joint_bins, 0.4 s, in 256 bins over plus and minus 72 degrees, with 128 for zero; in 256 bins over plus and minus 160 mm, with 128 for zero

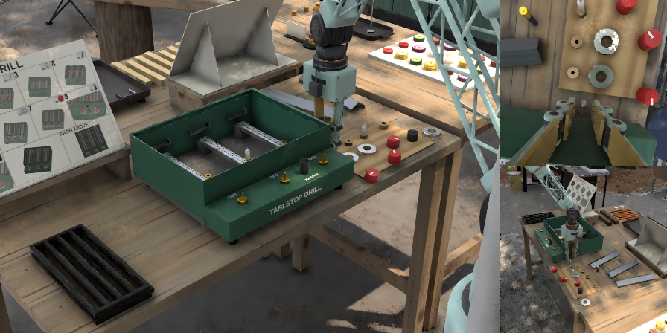R joints 23 49 95 0 37 -113, 798 -317 63, 0 1 -100, -100 0 0, 33. Torso joints 148. Base. Camera -400 969 1043, 66 -55 -51, -65 -76 -2

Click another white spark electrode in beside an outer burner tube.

128 130 129 127 125 129 48 128 128 128 128
